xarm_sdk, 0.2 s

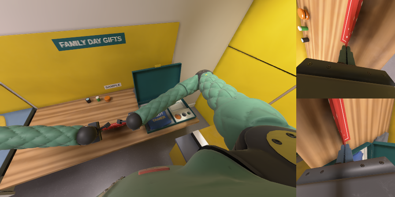R 507 -33 81, 51 1 -86, 86 1 51, 2. L 504 195 81, 51 0 -86, -86 -1 -51, 2. Base. Head -18 48. Camera 137 -23 724, 63 -21 -75, -31 -95 0
right.set_servo_cartesian([507.3, -33.4, 81.4, 149.3, -0.1, 90.8])
right.set_gripper_position(14)
left.set_servo_cartesian([504.5, 195.2, 81.4, -149.2, -0.2, -89.6])
left.set_gripper_position(14)
base.move(0.0, 0.0, 0.0)
head.move(-18.0, 47.9)

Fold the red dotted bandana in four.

right.set_servo_cartesian([495.0, -32.7, 69.9, 145.7, 0.1, 90.8])
right.set_gripper_position(31)
left.set_servo_cartesian([491.9, 195.1, 69.7, -145.6, -0.4, -89.6])
left.set_gripper_position(20)
